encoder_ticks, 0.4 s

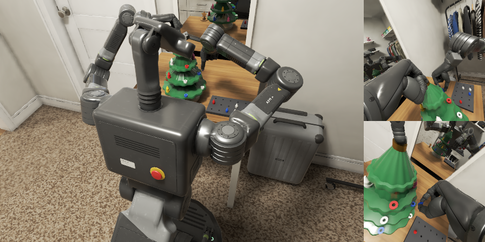R joints 98 23 -69 103 63 -87 68, 523 11 983, -2 17 -99, 98 19 1, 0, tips 17 35 124, 18 55 126, 7 45 63, -10 43 56, -22 42 51. L joints 77 42 -26 107 91 -72 18, 500 110 1118, 9 -58 -81, -67 56 -48, 0, tips 21 -44 80, 17 -51 125, 6 -44 74, -10 -40 66, -22 -39 60. Torso joints 190. Base. Camera -391 -315 1596, 64 32 -70, 39 -92 -7
3168,2308,1260,3222,2760,1055,2824,0,17,35,124,18,55,126,7,45,63,-10,43,56,-22,42,51,2926,2521,1753,3269,3078,1229,2253,0,21,-44,80,17,-51,125,6,-44,74,-10,-40,66,-22,-39,60,190,0,0,2048

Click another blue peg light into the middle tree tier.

3164,2281,1241,3234,2716,1056,2855,1,19,48,120,19,42,120,7,45,63,-10,42,56,-22,42,51,2922,2519,1748,3269,3075,1226,2252,0,21,-44,80,16,-52,125,6,-43,74,-10,-40,67,-22,-39,60,189,0,0,2048
